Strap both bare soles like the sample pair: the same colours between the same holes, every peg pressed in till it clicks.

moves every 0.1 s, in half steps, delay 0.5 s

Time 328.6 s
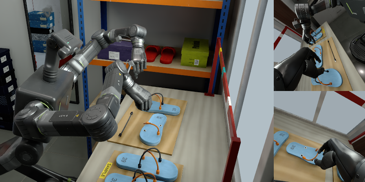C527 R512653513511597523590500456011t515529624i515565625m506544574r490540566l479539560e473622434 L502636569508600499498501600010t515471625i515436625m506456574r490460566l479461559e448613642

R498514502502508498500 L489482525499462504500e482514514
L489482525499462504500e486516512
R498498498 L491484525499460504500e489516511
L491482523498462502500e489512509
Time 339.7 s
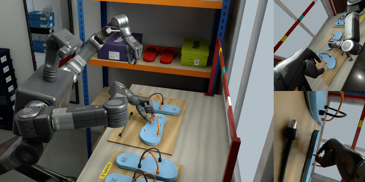C527 R521677527540550423590494543000t515537624i516559625m507545563r490543556l478542550e483638476 L496626586501600499424501564010t515471625i515436625m506456574r490460566l479461559e437621651

R498498498
R498494498
R501492496
R501494494
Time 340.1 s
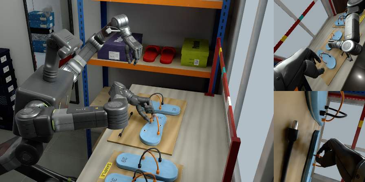C527 R521677527540550423590493543000t513537624i516559625m507545563r490543556l478542550e483640476 L496626586501600499424501564010t515471625i515436625m506456574r490460566l479461559e437621651

R501498496
R498502498
R498504498
R498506498
hold
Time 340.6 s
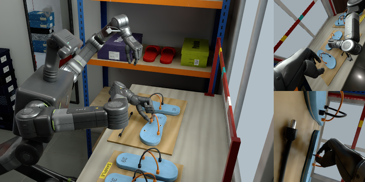C527 R522676527540550423590494543000t515537624i516558625m507545563r490543556l478542550e483640476 L497626586501600499424501564010t515471625i515436625m506456574r490460566l479461559e437622651

hold
R498504498500500500500t505511497
hold
hold
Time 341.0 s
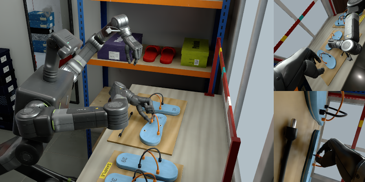C527 R522677526540550423590494543000t514537624i516559625m507545563r490543556l478542550e483640475 L496626586501600499424501564010t515471625i515436625m506456574r490460566l479461559e437621651

R499498496
R496492498
R494492499500500498500
R492494501
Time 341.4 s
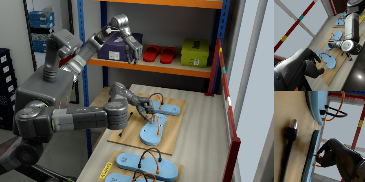C527 R522677527540550423590493543000t513537624i516559625m507545563r490543556l478542550e483641475 L496626586501600499424501564010t515471625i515436625m506456574r490460566l479461559e437621651

R494498501
R496500499502500498500
R498504498
R498506498
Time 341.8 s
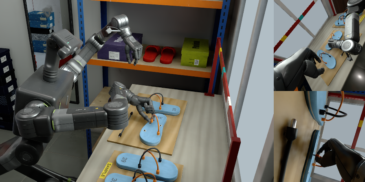C527 R521677526540550423590493543000t516537624i516558625m507545563r490543556l478542550e483640475 L497626586501600499424501564010t515471625i515436625m506456574r490460566l479461559e437622651

R498506498
hold
hold
R499498496
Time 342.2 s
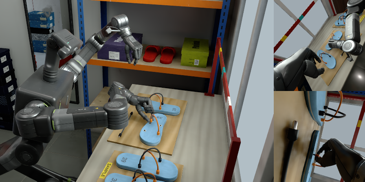C527 R521677527541550424590492543000t516537624i516558625m507545563r490543556l478542550e483640476 L496626586501600499424501564010t515471625i515436625m506456574r490460566l479461559e437621651

R499492496498500502500
R499492496495498509500t502511496
R501494496492496515500
R498496498494498513500t500511496
